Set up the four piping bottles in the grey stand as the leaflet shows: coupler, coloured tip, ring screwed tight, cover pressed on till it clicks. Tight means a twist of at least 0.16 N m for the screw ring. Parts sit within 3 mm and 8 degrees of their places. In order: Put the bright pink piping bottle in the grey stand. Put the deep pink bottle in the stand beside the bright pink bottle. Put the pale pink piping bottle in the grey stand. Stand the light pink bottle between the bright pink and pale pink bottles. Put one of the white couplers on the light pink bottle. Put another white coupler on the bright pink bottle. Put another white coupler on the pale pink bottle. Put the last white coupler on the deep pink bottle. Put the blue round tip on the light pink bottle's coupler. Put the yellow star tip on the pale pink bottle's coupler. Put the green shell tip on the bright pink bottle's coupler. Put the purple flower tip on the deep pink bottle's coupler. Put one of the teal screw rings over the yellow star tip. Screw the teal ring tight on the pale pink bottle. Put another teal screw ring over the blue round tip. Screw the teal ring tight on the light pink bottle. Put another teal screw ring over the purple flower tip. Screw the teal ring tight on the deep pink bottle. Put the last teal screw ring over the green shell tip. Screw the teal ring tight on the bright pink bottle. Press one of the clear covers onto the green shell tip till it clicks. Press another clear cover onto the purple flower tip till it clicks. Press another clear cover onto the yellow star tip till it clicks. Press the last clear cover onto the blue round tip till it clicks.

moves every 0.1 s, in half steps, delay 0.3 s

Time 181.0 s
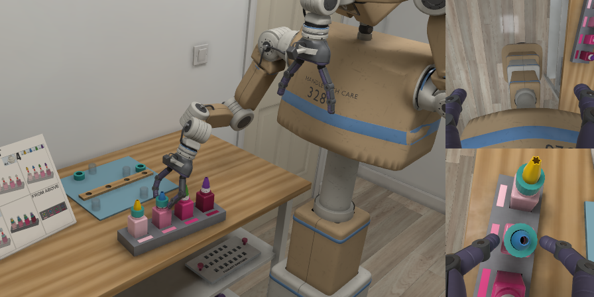C526 R471714587462588472424488564049t500467646i500532646e527668655 L559609538500600500429500571126t500575646i500426647e618538526

R499498510536432490500e395402472
R499494504540410485500e407398448
R497494500540394480500e423398430
R496494499537388474500e441404416
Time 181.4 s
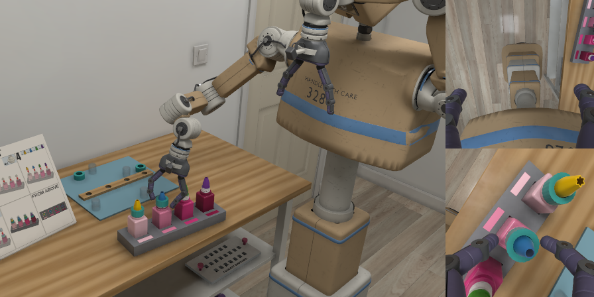C526 R471715586475595481405479522050t500466646i500533646e502654651 L558609538500600500429500571126t500575646i500426647e618538526

R494492497527388479500e458416424
R496492499514386488500e469426450
R500494503504388496500e482444478
R503494506500388500500
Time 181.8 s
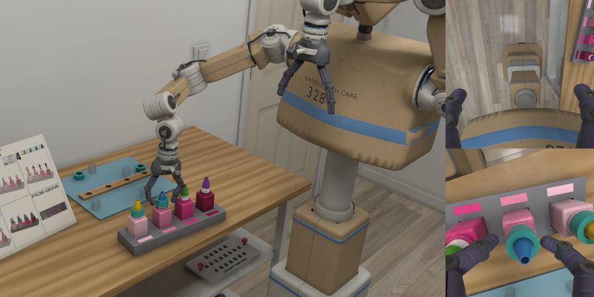C526 R471715586497600497415496448050t500466646i500533646e487635639 L559609538500600500429500571126t500575646i500426647e618538525

R503496503500386500500
R503498500500388500500
R504496498500386500500
R506496500500388500500
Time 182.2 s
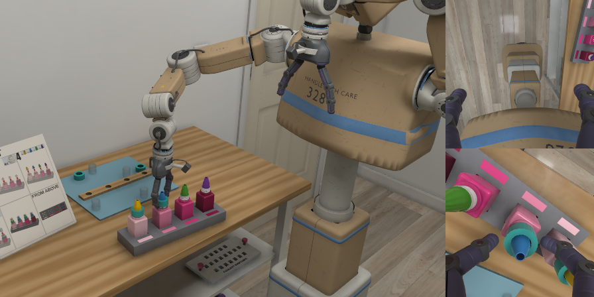C526 R470714587500600500477500403050t500466646i500533646e482623633 L559609538500600500429500571126t500575646i500426647e618538526

R503496500500386500500e495480490
R503496500500386500500
R504496501500388500500
R504496501500386500500
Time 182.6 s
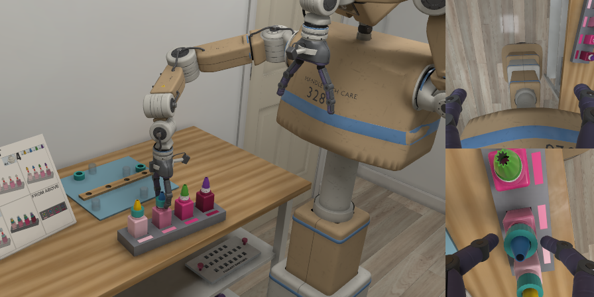C526 R470715586500600500554500416050t500466646i500533646e482621632 L559609538500600500429500571126t500575646i500426647e618538525

R504496501500388500500
R503496500500390500500
R503498500500414500500
R503496500500456500500
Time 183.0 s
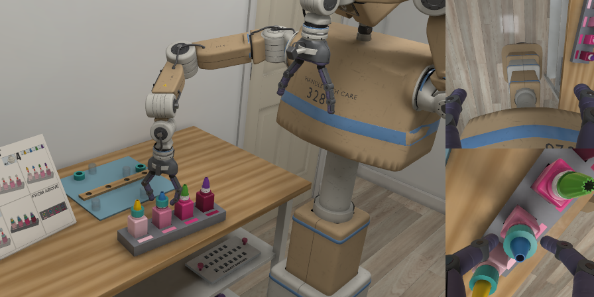C526 R470714586500600500598500482050t500466646i500533646e481617631 L559609538500600500429500571126t500575646i500426647e618538526

hold
R504496501500498500500
hold
hold
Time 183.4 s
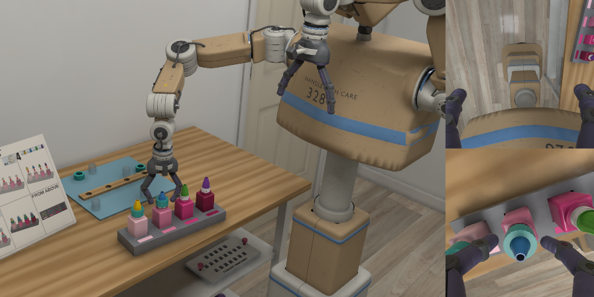C526 R470714586500600500595500531050t500466646i500533646e481615630 L559609538500600500429500571126t500575646i500426647e618538526

Rt500504500i500495500
hold
Rt500504500
Rt500504500i500495500
Rt500504500i500495500
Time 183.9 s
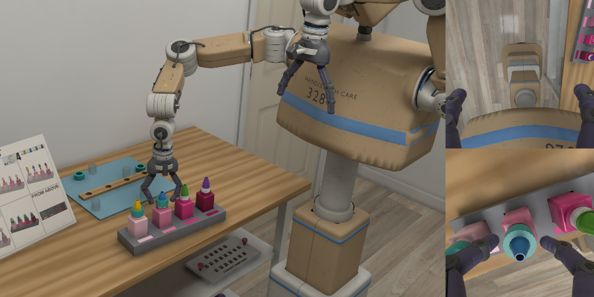C526 R470714586500600500595500531047t500468646i500531646e481615630 L559609538500600500429500571126t500575646i500426647e618538526

Rt500504500
Rt500504500i500500501
Rt500504499i500493498
Rt500514495i500478492
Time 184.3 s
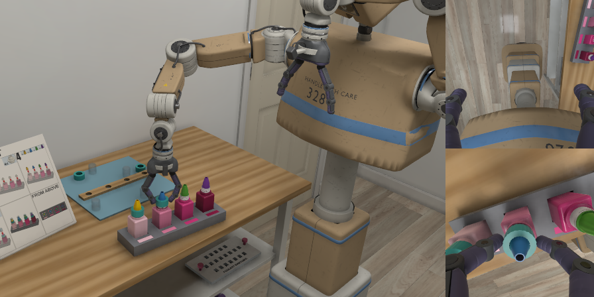C526 R470714586500600500595500531037t500473646i500526647e481615630 L559609538500600500429500571126t500575646i500426647e618538526

Rt500522491i500465484
R504498498500524500500t500525490i500463483
R504496498500564500500t500525490i500463483
R503496500501596501500
R503496500501608501500
R503496500500610500500
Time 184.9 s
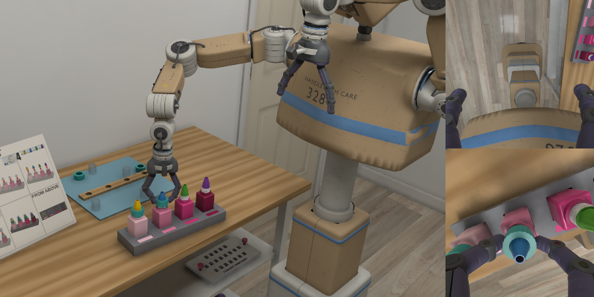C526 R470715586500600500598500520032t500476645i500524646e481615630 L559609538500600500429500571126t500575646i500426647e618538526

R503498500499610501500
R503498500500610500500
R504496501501612501500
R504496501501610501500e504512498
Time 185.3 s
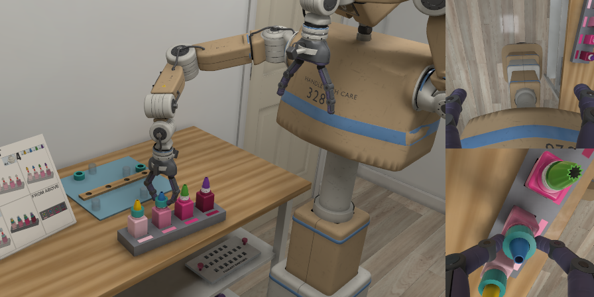C526 R470715586500600500585500448032t500476645i500524646e481619631 L559609538500600500429500571126t500575646i500426647e618538526

R503498500500608500500
R501498501500608500500
R503496503501608501500e501502499
R503496503501610501500
